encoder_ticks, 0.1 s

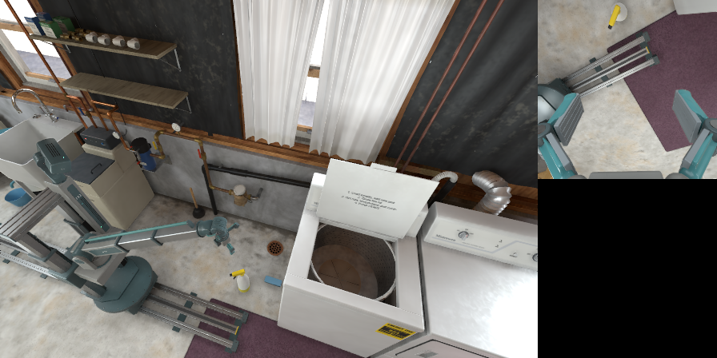R joints -12 114 229 247 3 -112 129, 889 197 989, 1 5 -100, 90 -43 -1, 96. Torso joints 349. Base. Camera 1294 -360 2253, -19 65 -74, 95 30 1
1907,3343,229,247,2084,768,3519,96,349,0,0,2048

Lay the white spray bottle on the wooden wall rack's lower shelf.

1905,3339,228,246,2084,772,3520,96,349,0,0,2048
